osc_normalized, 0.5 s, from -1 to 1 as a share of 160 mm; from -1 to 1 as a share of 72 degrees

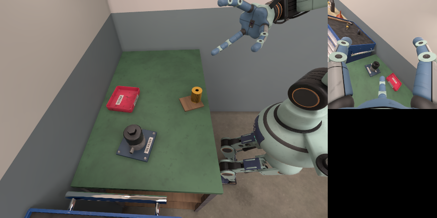R 313 42 455, 71 70 -7, 70 -71 -1, 142, tips 0 -82 147, 71 41 147, -71 41 147. Base. Camera 397 487 671, 17 -60 -78, -98 -19 -6

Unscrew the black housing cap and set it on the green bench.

[0.000, 0.000, 0.000, 0.000, 0.000, 0.000, -1.00, 0.000, 0.000, 0.000, 0.000, 0.000, 0.000, 0.000, 0.000, 0.000, 0.165, -0.229, 0.000]
